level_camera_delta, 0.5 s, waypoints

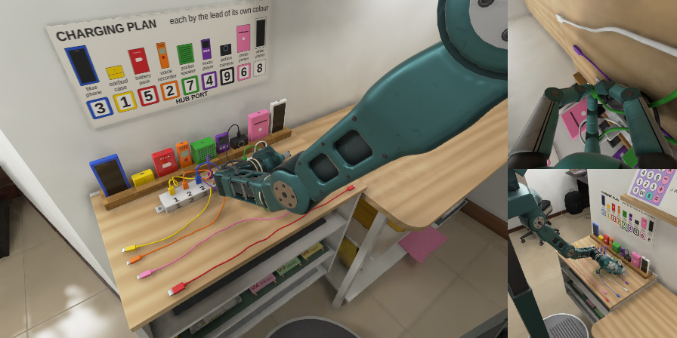R 83 555 669, 36 48 80, -84 54 6, 9, tips 0 -11 151, 12 7 152, -13 7 152. Base. Camera 592, 1 67 74, 100 -1 0

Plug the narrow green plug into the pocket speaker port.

R500501501500500500512t500522486i469482474m532482474 B500500500
